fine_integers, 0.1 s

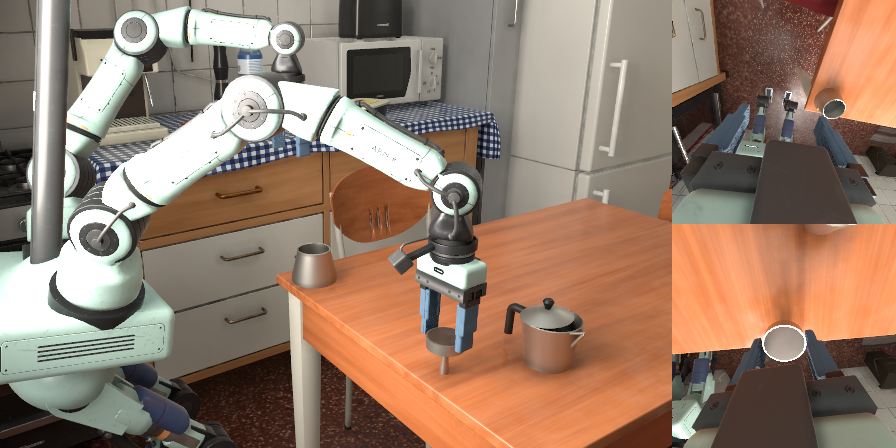R 295 -571 823, -1 1 -100, 5 -100 -1, 59. L 363 -3 996, 0 0 -100, 0 -100 0, 94. Camera -313 -1179 1291, 53 78 -33, 83 -56 0
29539,-57070,82305,-31349,-820,110,5861,36326,-283,99573,31405,15,-1,9400

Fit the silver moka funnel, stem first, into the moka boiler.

29622,-56763,84105,-31361,-799,75,4863,36328,-289,99577,31404,16,-4,9400
